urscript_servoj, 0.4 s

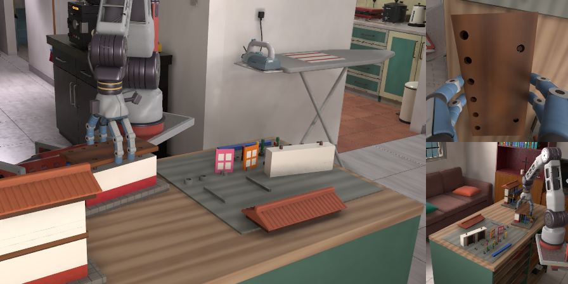R joints 66 18 120 -1 42 -45, 467 -410 127, -1 0 -100, 94 -35 -1, 105, tips 18 -61 147, 18 60 147, -18 60 147, -18 -61 147. Torso joints 398. Base. Camera 1217 -1428 603, -39 86 -34, 90 43 5
servoj([1.1512, 0.3074, 2.0971, -0.0147, 0.7408, -0.7872])
rq_move(42)
set_thumb([0.018, -0.061, 0.147])
set_index([0.018, 0.060, 0.147])
set_middle([-0.018, 0.060, 0.147])
set_ring([-0.018, -0.061, 0.147])
set_torso([0.398])
set_base([0.000, 0.000, 0.0000])

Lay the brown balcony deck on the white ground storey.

servoj([1.1511, 0.3295, 2.1086, -0.0153, 0.7073, -0.7864])
rq_move(72)
set_thumb([0.018, -0.043, 0.149])
set_index([0.018, 0.032, 0.148])
set_middle([-0.018, 0.033, 0.148])
set_ring([-0.018, -0.030, 0.148])
set_base([0.000, 0.000, 0.0001])
